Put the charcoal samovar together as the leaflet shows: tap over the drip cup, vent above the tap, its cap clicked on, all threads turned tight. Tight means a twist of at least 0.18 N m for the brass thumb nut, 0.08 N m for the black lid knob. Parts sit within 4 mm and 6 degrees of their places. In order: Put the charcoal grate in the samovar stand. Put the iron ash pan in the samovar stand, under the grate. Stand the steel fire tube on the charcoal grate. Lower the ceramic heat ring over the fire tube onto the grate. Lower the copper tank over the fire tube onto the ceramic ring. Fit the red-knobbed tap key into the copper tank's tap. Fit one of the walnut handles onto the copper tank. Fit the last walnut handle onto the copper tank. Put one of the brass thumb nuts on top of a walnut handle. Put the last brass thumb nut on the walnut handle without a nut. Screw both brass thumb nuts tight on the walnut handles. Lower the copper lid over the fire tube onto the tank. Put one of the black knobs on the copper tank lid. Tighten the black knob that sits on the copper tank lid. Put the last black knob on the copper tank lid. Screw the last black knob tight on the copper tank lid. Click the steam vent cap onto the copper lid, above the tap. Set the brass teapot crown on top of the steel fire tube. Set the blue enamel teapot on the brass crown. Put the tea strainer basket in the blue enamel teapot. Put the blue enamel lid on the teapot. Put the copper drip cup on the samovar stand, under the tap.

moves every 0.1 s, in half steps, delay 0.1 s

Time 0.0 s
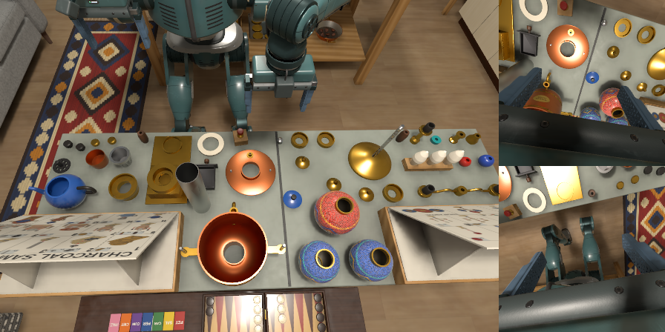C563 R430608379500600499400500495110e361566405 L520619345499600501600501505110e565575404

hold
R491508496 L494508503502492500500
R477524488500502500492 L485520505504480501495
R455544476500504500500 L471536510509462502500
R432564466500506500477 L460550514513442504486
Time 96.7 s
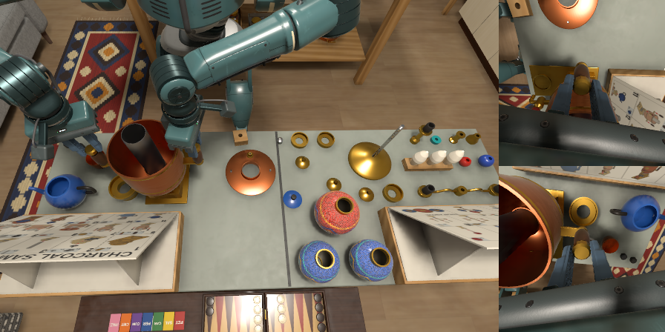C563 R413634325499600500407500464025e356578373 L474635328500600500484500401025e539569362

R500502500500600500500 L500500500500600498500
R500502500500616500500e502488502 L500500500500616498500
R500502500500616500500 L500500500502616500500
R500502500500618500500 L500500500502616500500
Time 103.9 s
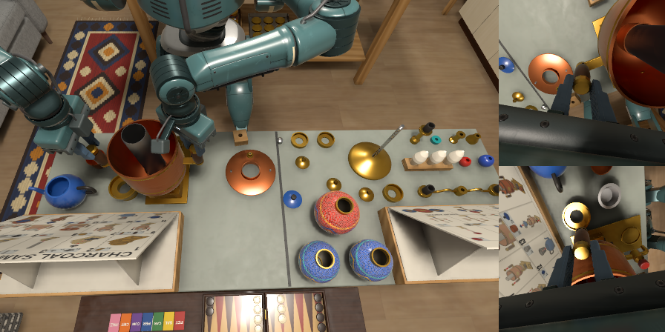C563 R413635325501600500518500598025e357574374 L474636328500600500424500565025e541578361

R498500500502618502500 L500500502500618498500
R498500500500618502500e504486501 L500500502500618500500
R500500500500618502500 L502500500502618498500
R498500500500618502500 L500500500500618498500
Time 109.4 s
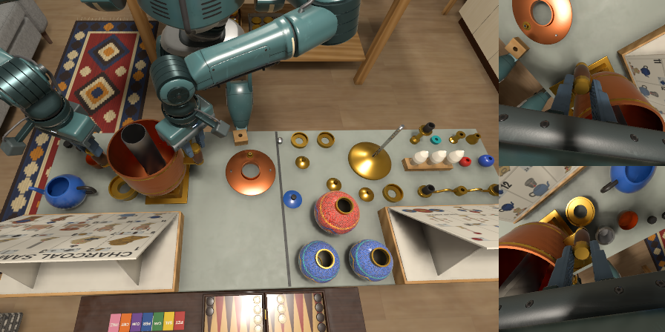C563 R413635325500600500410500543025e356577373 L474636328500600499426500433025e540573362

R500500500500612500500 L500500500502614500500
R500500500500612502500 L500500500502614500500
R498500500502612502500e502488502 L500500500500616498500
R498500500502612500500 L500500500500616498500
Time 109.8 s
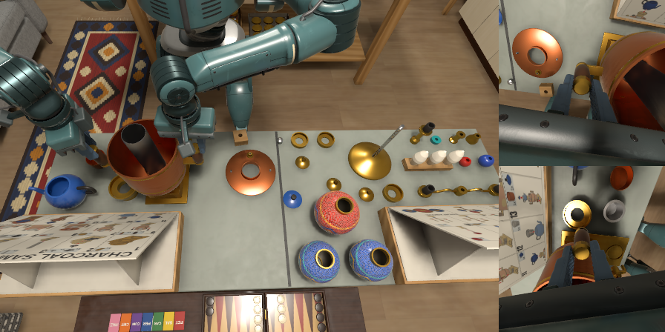C563 R413635325500600500473500596025e357575373 L474636328500600500401500514025e541577361

R498500500500612500500 L500500500502614498500
R498500500500612502500 L500500500502614498500
R498500500502612502500e504486501 L500500500500616500500
R500500500500612502500 L500500502500616500500
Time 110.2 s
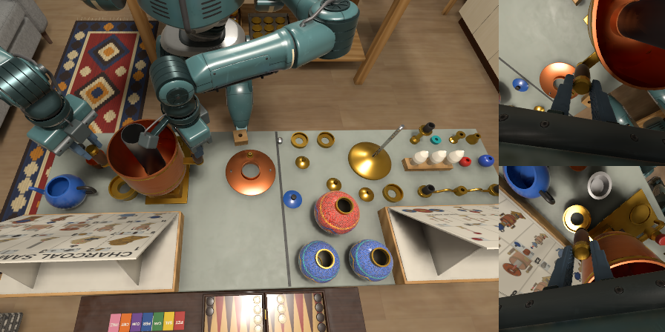C563 R413635325500600500555500584025e357574374 L474636328500600500448500585025e541580360

R498500500500612502500 L500500502500614498500
R498500500500612500500 L500500500502614498500
R498500500500612500500e505484503 L500500500502616498500e500502500
R498500500500612502500 L500500500502616500500
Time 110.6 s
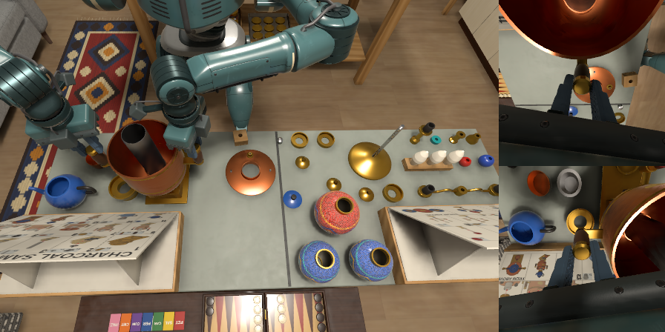C563 R413635325500600500599500513025e358571374 L474636328500600500532500595025e541582360

R498500500502612502500 L500500500502616500500
R498500500502612502500 L500500500500614498500
R498500500500610502500 L500500500500614498500
R498500500500612502500e509480502 L500500502502616498500
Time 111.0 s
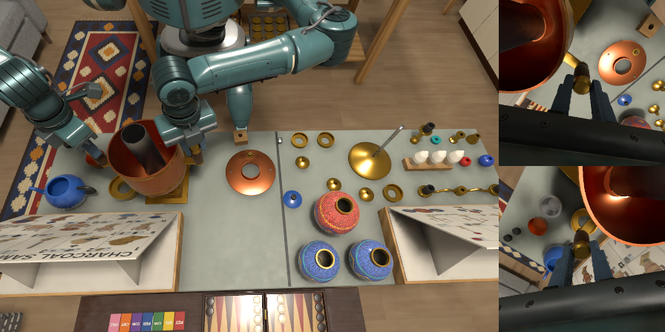C563 R413635325500600500575500434024e359568374 L474636328500600500594500535025e541583360

R498500500500612502500 L500500500502616498500
R498500500500606502500 L500500500502610498500
R498500500502582502500 L500500500500584498500
R498500500502556500510 L500500500500556498510
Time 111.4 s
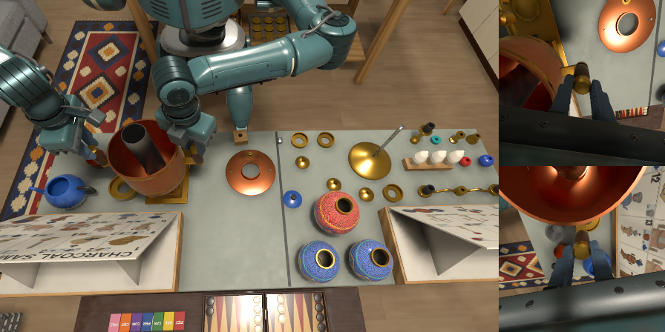C563 R413635325500600500502500400024e360565375 L474636328500600500587500451025e541585360

R500500500500528500508 L500500500500530500507
hold
hold
R500500500500492500500 L500500500500490498500
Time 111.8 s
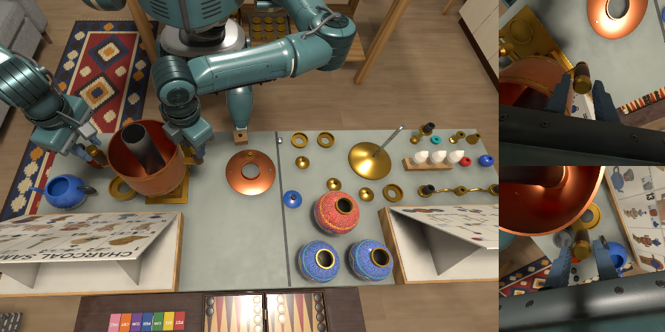C563 R413635325500600500476500403032e360564375 L474636328500600500571500430032e541586360

R500500500500452500500 L500500500500450500500
R500500500500408500500e497510496 L500500500500408500500e500490502
R500500500500388500500 L500500500500390500500
R500500500500386500500 L500498500498388502500
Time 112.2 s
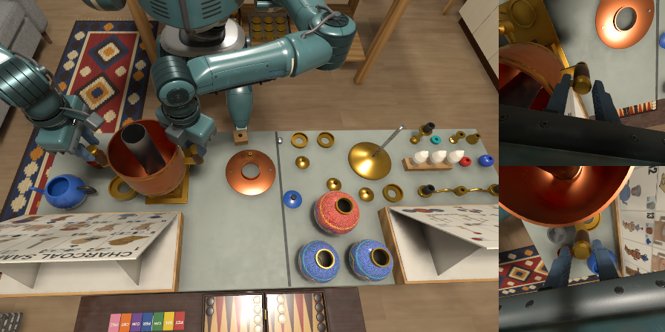C563 R413635325500600500512500401032e360565375 L474636328500600500592500460032e541585360

R500500500500384500500 L500500500498386502500
R500500500500384500500e496510499 L500500500500384500500
R500500500500386498500 L500500500500386500500
R500502500500386498500 L500500500498386502500
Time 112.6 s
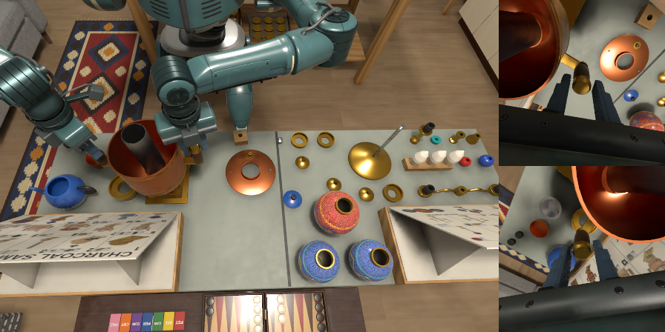C563 R413635325500600500584500446032e359568374 L474636328500600500589500545032e541583360

R500500500500384500500e496510499 L500500500498386502500e501488504
R500500500500384500500 L500500500500386502500
R500500500500386498500 L500500500500386500500
R500500500500386498500e496512499 L500500500500386500500
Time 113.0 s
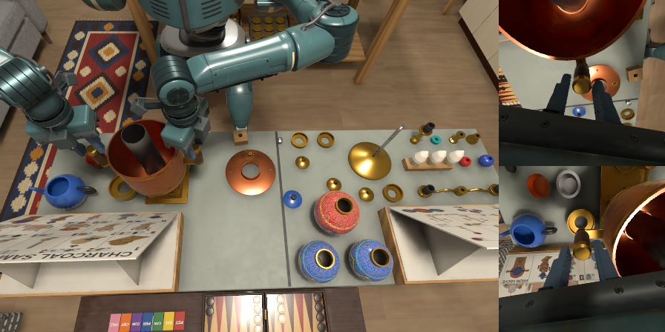C563 R413635325500600500595500530032e358571374 L474636328500600500523500597032e541581360

R500500500500386500500 L500500500498386500500
R502500500498386498500 L500500500498386502500
R500500500500384498500e498506500 L500500500498386502500
R500500500500384500500 L500500500500386500500e496484503
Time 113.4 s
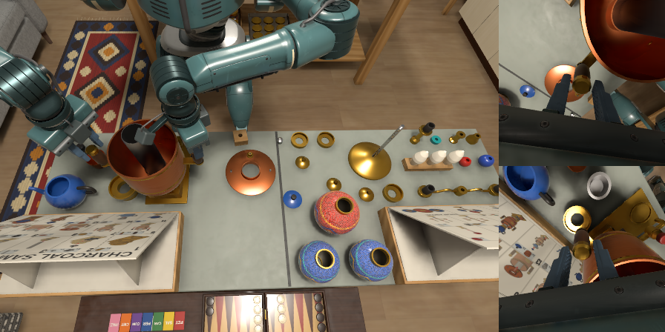C563 R413635325500600500538500593032e357574373 L474636328500600500440500580032e541579360

R500500500500386500500 L500500500500386500500
R500500500500386500500 L500498500498386502500
R500500500500384498500 L500500500498386502500
R500500500500386498500e498504500 L500500500500386500500
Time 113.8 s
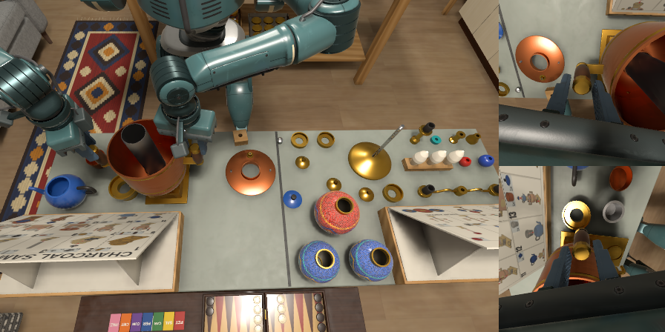C563 R413635325500600500453500588032e357576373 L474636328500600500400500506032e541576361

R500500500500386500500 L500500500500386500500
R500500500498384500500 L500500500500386500500
R500502500500384498500 L500500500500386502500e497480505
R500500500500390500500 L500500500498390502500
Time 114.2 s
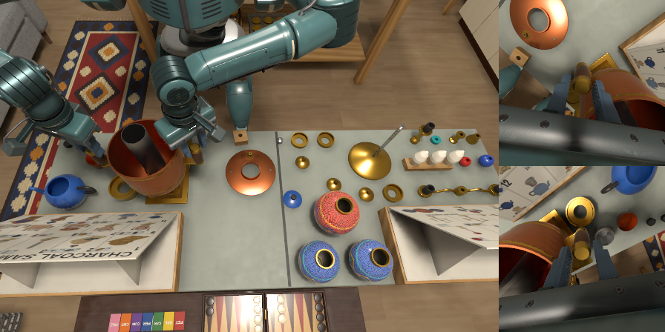C563 R413635325500600500402500520032e356578373 L474636328500600500431500428032e540574361

R500500500500416500500 L500500502498416500500
R500500500500444500488 L500500500500446500489
R500500500500472500500e498496502 L500500500500472500500
hold
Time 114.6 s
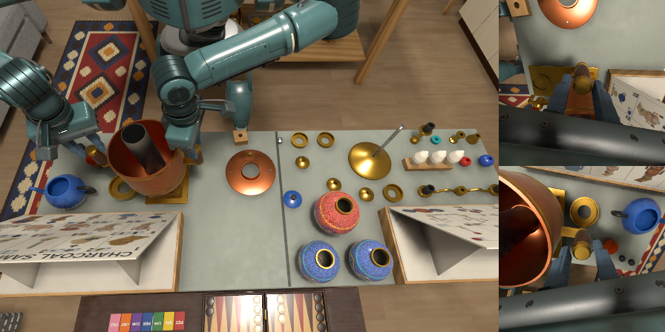C563 R413635325500600500410500456032e356580373 L474636328500600500489500401027e539571362

hold
R500500500500500500500
L500500500500500500495
hold
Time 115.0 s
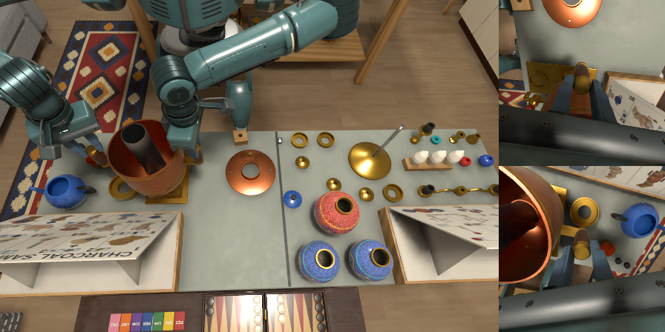C563 R413635325500600500412500453025e356579373 L474636328500600500493500400025e539570362

R500500500500500500495
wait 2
R500500500500548500490 L500500500502550500490
R500500500500598500500 L500500500502600500500
R500500500500614500500e500492502 L500500500502616500500
R500500500500614500500 L500500500502616498500
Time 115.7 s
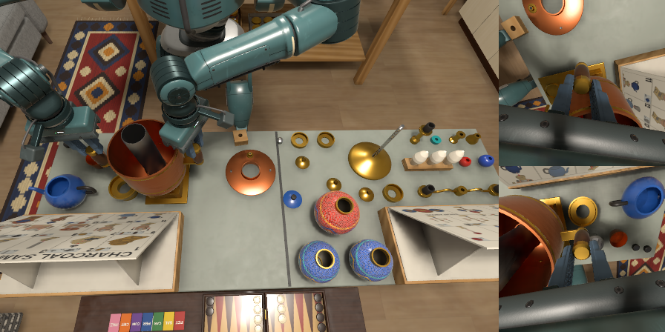C563 R413635325500600500400500498024e356579373 L474636328500600500447500415024e540572362

R500500500500616502500 L500500500500618498500
R500500500502616502500e504490499 L500500500500618500500
R498500500502616500500 L500500500502618500500
R498500500500616502500e502488502 L500500500502616498500
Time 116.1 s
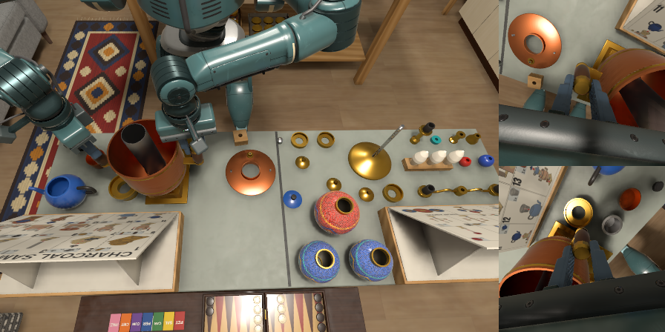C563 R413635325500600500435500576024e356577373 L474636328500600500401500489024e541576361

R498500500500614502500 L500500500500616498500
R498500500502614502500 L500500500500618498500
R498500500502616500500e504486501 L500500500502618498500
R498500500500616500500 L500500502502618498500
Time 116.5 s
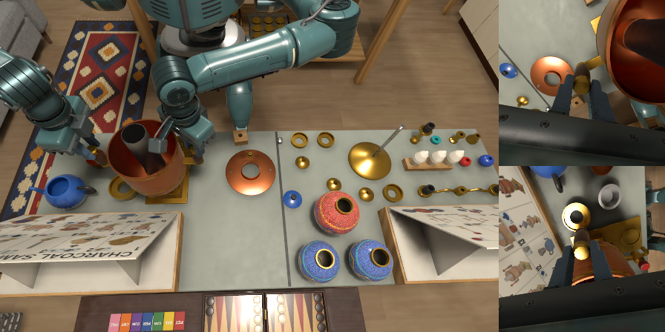C563 R413636325500600500517500599024e357575373 L474636328500600500429500570024e541579360

R498500500500616502500 L502500502500618498500
R498500500502616502500 L502500500500618500500e502504500
R498500500502616502500 L502500500500616498500
R498500502502614502500e504486501 L500500500500616498500
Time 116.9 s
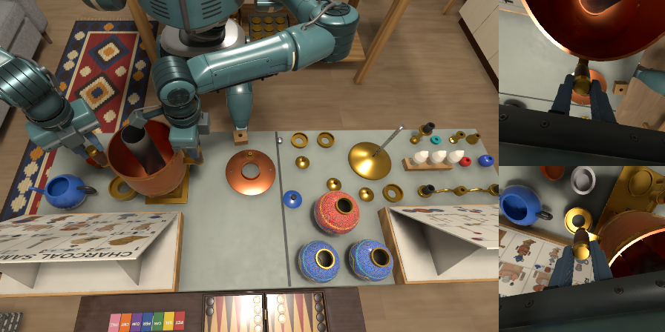C563 R413636325500600500587500549024e357572374 L474636328500600500511500599024e541581360

R498500502500614502500 L500500500502618498500
R498500500500616502500 L500500502502618498500
R498500500500616502500e505486503 L500500502502616498500
R498500500500610502500 L500500502502616500500
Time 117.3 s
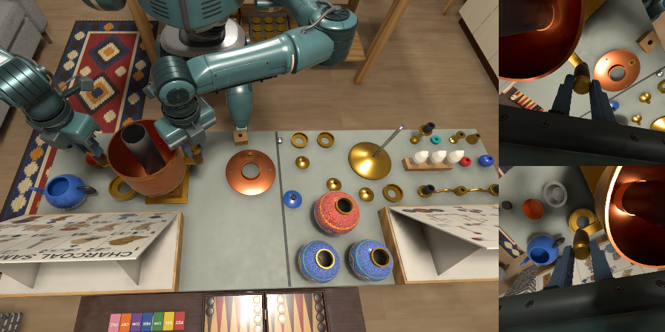C563 R413636325500600500593500464024e358570374 L474636328500600500584500554024e541583360

R498500500502586502500 L500500502502616498500
R498500500502560500500 L500500502502608498500
R500500500500532500500 L500500502502566500500
L500500502500524500500
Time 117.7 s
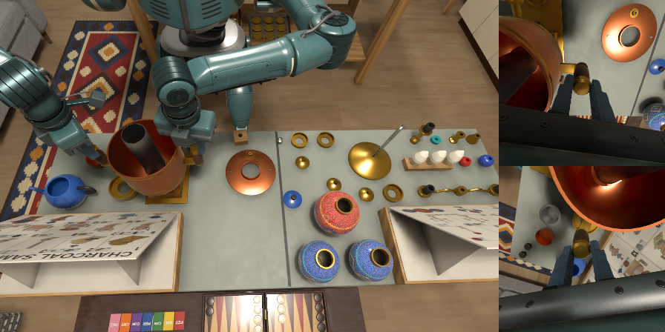C563 R413636325500600501560500420025e359568375 L474636328500600500597500477024e541585360

hold
hold
R504500497 L500500502
R505500495 L503500504
R505500495
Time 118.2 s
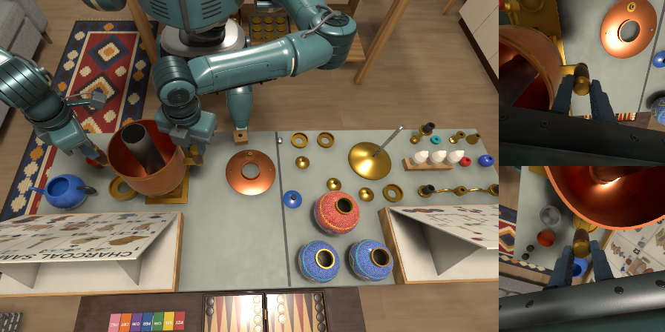C563 R413636325500600500558501419025e359568375 L474636328500600500596500473024e542585360

R504500497500500500510 L500500502500502500510
R504500497500500500508 L500500502500502500509
hold
hold
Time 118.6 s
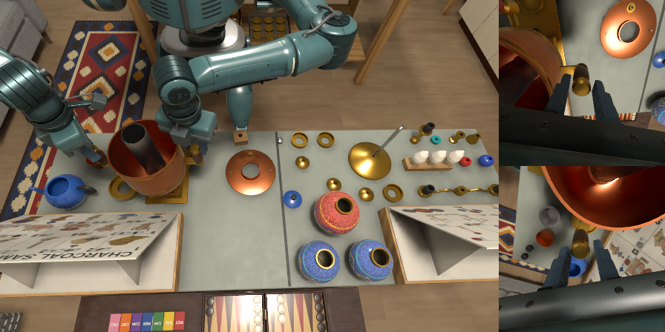C563 R413636324500600501559501419033e360568374 L474636328500600500596500473034e542585360

hold
hold
R500496500 L500496500
R500480500 L500480500
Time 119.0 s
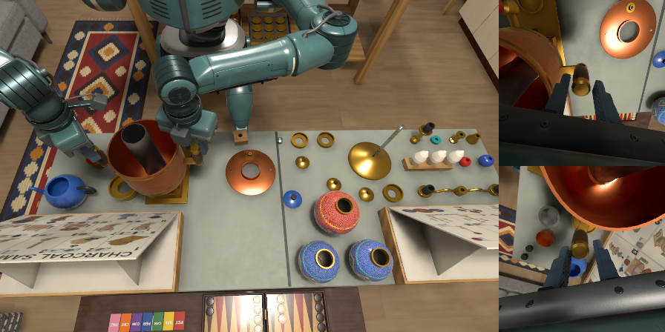C563 R413636324500600501558501419033e360568374 L474636328500600500596500473033e542585360

R496464503 L502466502500498500500
R482462512498488498500 L518464507500488500500
R459470522500470500500e466492535 L537472511500474500508
R434486537500448500500 L563486521500456500500
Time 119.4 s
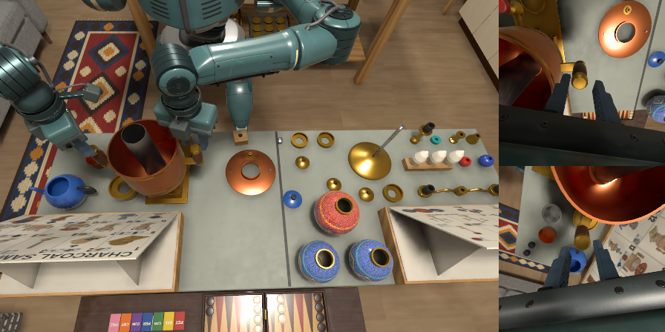C563 R412629325500600500561500421033e358566376 L476630329500600500597500476033e543582361

R416506551500432500500 L584506525500438500517e580498534
R414530553500426500500 L582534523500428500500e574506535
R423548547500424500503 L566558518502426500511
R432560541500422500500 L551574511502424500500
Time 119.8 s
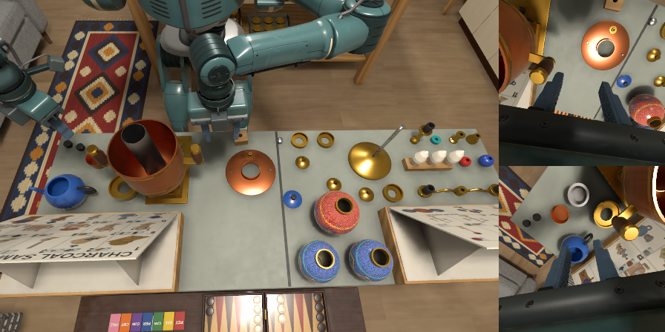C563 R395630335500600500590500457033e344571390 L492632334500600499598500520052e558582367

R442566537500422500500 L538580507500426502510
R448570536500420500500 L530584507498426500500
R451572534500422500500 L523586506500424500503
R451574534500422500500 L522588506500424502500
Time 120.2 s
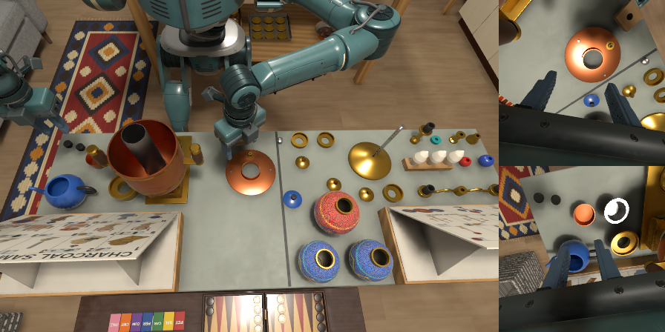C563 R382645344500600500599500516036e335583402 L501649336500600500572500570071e566589371

R451576534500422500500 L522594508500426500500
R449578534498422500500 L520596508498430500500
R447580534498422500500 L518590509498438500500e508536509
R446584537500424500500 L514570508500454500500
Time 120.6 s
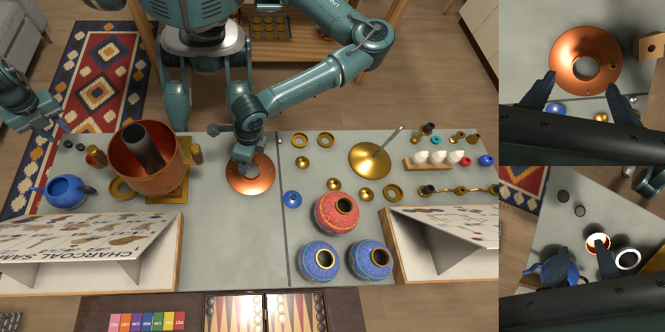C563 R371662352500600500573500569036e331591413 L506670338500600500523500597073e569599373

R446580535500432500500 L509546504500472500500
R454562527498450500500 L507526503498486500500
R469540518498468500500 L504514501500492500500
R484522511500484500500
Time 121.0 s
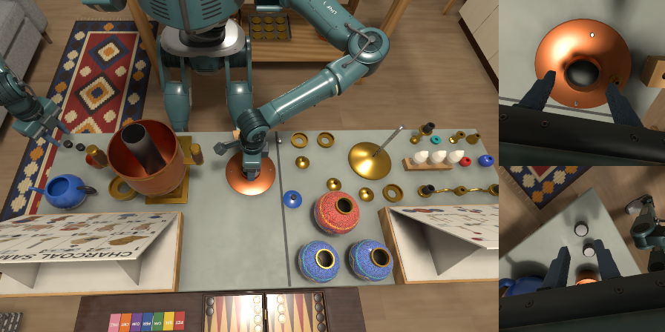C563 R359678359500600500531500595036e329596422 L508681339500600500498500600073e570604374

R493512505500492500500 L500502500500500500500
hold
R498500500
hold
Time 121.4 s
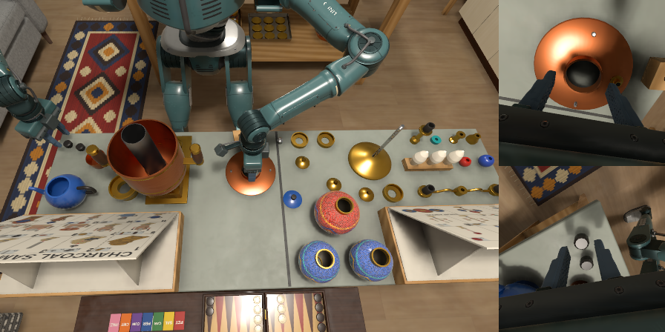C563 R357682361500600500523500597036e329597423 L508682339500600500497500600073e570605374

hold
L498512502
L496524503
L498528502
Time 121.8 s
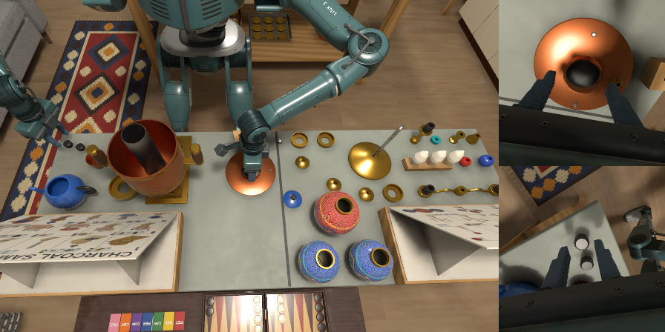C563 R357682361500600500523500597036e329597424 L508683339500600500497500600073e570605374

L500522500
L500514500
L498508500500500500460
L498504500500500500460
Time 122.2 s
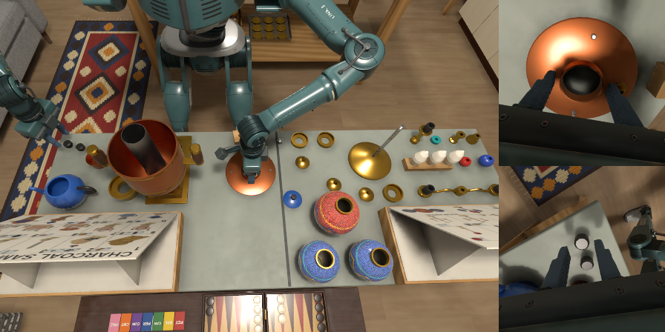C563 R357682361500600500523500597036e329597424 L508688340500600500497500600073e569607374

L500502500500500500460
L502500500500500500460
L502500500500500500490
L500500500500500500490
L500500500500500500490
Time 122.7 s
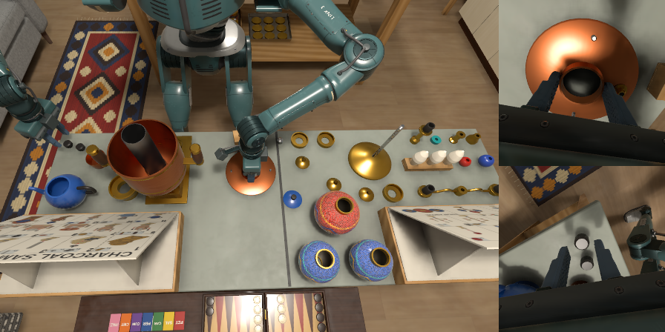C563 R357682361500600500523500597036e329597424 L508688340500600500497500600061e569608374

hold
L500496500
L500480500
L500456500
L498426502
L496400503
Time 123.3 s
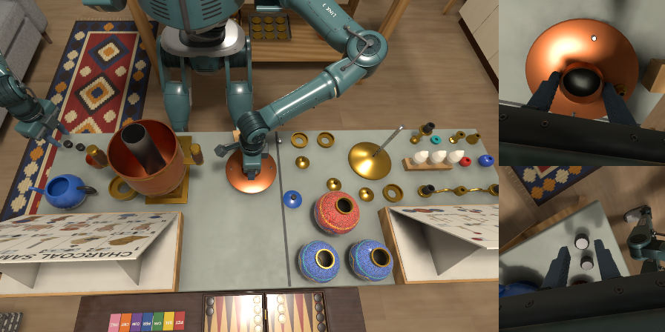C563 R357682361500600500523500597036e329597424 L508682340500600500497500600061e569606374

L493386505
L491382506e506444501
Re499496496 L487382507e500442498
L481382506e493446495
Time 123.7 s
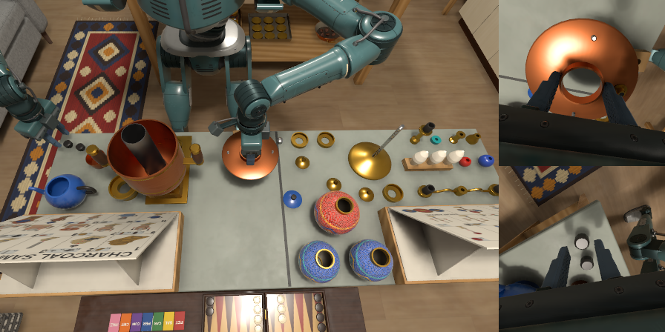C563 R357682361500600500523500597036e329596423 L506657341500600500497500600061e572595375

L474384503e482448489
L465386498e473446485
R500500500 L454392492e459450477
L443400488e448452473
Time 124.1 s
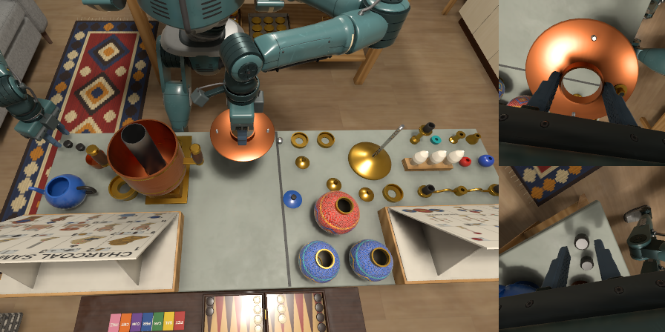C563 R357682361500600500523500597036e329596423 L500632341500600500497500600061e568583373

L428412483e431452468
L415424479e416454467
L404440475e404462467
L397456473e395470471
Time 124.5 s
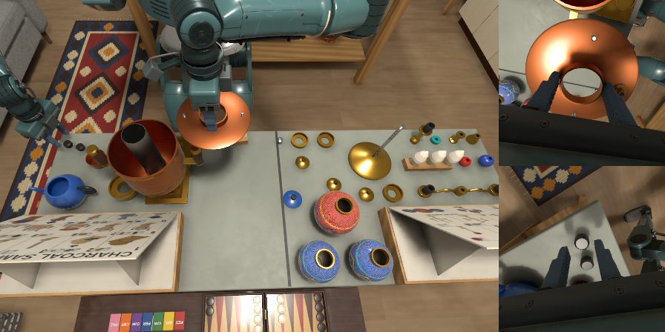C563 R357682361500600500523500597036e329596423 L483614337501600500497500600061e553573366

L390472470
L389486470
L393500473
L406510477
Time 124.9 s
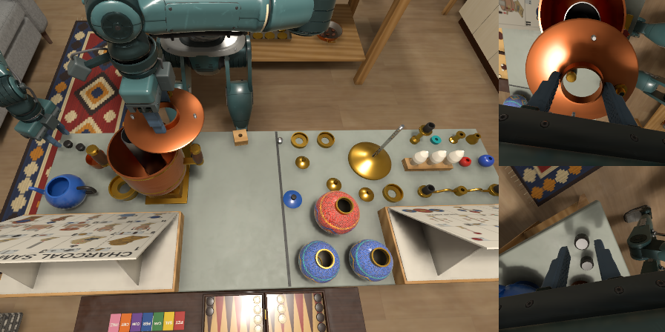C563 R357682361500600500523500597036e329596423 L459608330501600501497499600061e528568361

L432516482
L457514488
L478510492
L489506496
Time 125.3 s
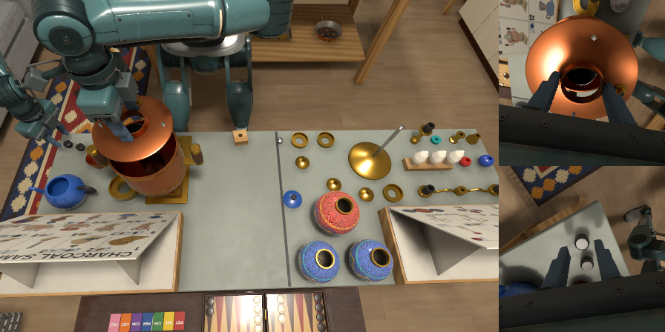C563 R357682361500600500523500597036e329596423 L445611327501600500497500600061e511569361

hold
hold
hold
L500510498
L500524498
